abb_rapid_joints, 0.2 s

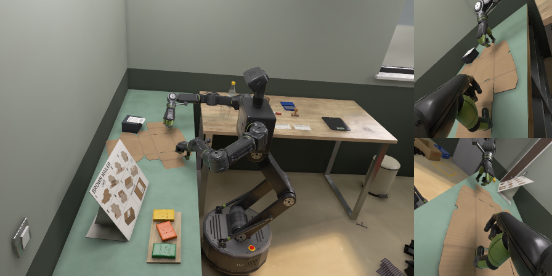R joints 64 49 -58 66 115 -81 -78, 528 -272 43, 2 16 -99, 4 99 16, 22, tips 17 21 106, 17 72 107, 6 44 74, -10 40 66, -21 39 60. L joints 84 47 -104 122 38 -34 49, 440 41 35, 17 -19 -97, -61 75 -25, 22, tips 17 -21 106, 17 -72 108, 6 -44 74, -10 -40 66, -21 -39 60. Torso joints 402. Base. Camera 458 1694 1130, -8 -86 -50, -99 4 9
T_ROB_R: MoveAbsJ [63.6,49.0,-58.2,66.2,114.8,-81.3,-78.4], vmax, fine, tool0;
T_ROB_R: g_MoveTo 22.2;
T_ROB_R: Set_thumb [16.7,20.6,106.1];
T_ROB_R: Set_index [16.9,71.9,107.0];
T_ROB_R: Set_middle [6.1,43.8,73.8];
T_ROB_R: Set_ring [-9.6,40.4,66.1];
T_ROB_R: Set_little [-21.2,39.2,59.7];
T_ROB_L: MoveAbsJ [84.1,47.0,-104.3,121.5,37.9,-33.9,49.5], vmax, fine, tool0;
T_ROB_L: g_MoveTo 21.9;
T_ROB_L: Set_thumb [16.6,-21.1,106.3];
T_ROB_L: Set_index [16.8,-72.4,107.8];
T_ROB_L: Set_middle [6.1,-43.6,74.4];
T_ROB_L: Set_ring [-9.9,-40.3,66.3];
T_ROB_L: Set_little [-20.8,-39.0,59.7];
Set_torso [402.5];
Set_base [0.0,0.0,0.0];

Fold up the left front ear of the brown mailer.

T_ROB_R: MoveAbsJ [63.4,47.3,-57.6,57.1,116.5,-87.5,-88.0], vmax, fine, tool0;
T_ROB_R: g_MoveTo 22.4;
T_ROB_R: Set_thumb [16.7,20.1,106.1];
T_ROB_R: Set_index [16.8,72.5,107.1];
T_ROB_R: Set_middle [6.1,43.8,74.0];
T_ROB_R: Set_ring [-9.7,40.7,65.5];
T_ROB_R: Set_little [-21.1,39.3,59.9];
T_ROB_L: MoveAbsJ [92.9,43.6,-114.1,116.3,54.3,-22.7,33.7], vmax, fine, tool0;
T_ROB_L: g_MoveTo 22.5;
T_ROB_L: Set_thumb [16.3,-20.4,106.5];
T_ROB_L: Set_index [16.4,-72.0,107.6];
T_ROB_L: Set_middle [6.1,-43.7,74.1];
T_ROB_L: Set_ring [-10.3,-40.4,66.3];
T_ROB_L: Set_little [-20.5,-39.0,59.7];
Set_base [0.1,0.0,0.0];
